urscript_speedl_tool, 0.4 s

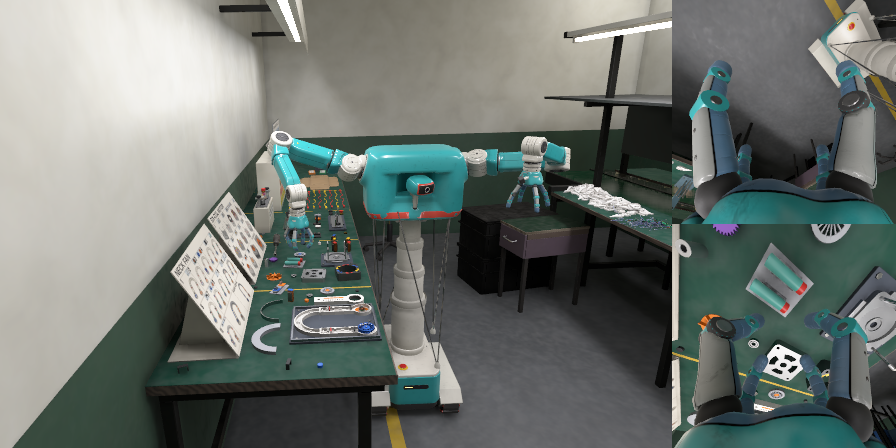R -161 617 1722, 1 100 0, 97 -1 -25, 60, tips 0 -37 123, 37 0 123, 0 37 123, -37 0 123. L 701 444 1631, 0 100 0, -100 0 -3, 126, tips 0 73 123, 73 0 123, 0 -73 123, -73 0 123. Base. Camera 1516, -1 30 96, 100 2 0

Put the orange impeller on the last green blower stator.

speedl(in_tool([0.000, 0.000, 0.000, 0.00, 0.00, 0.00]), a=5) # right
rq_move(133) # right
set_thumb([0.000, 0.000, 0.000]) # right
set_index([0.000, 0.000, 0.000]) # right
set_middle([0.000, 0.000, 0.000]) # right
set_ring([0.000, 0.000, 0.000]) # right
speedl(in_tool([0.000, 0.000, 0.000, 0.00, 0.00, 0.00]), a=5) # left
rq_move(0) # left
set_thumb([0.000, 0.000, 0.000]) # left
set_index([0.000, 0.000, 0.000]) # left
set_middle([0.000, 0.000, 0.000]) # left
set_ring([0.000, 0.000, 0.000]) # left
set_base([-0.300, 0.000, 0.000])
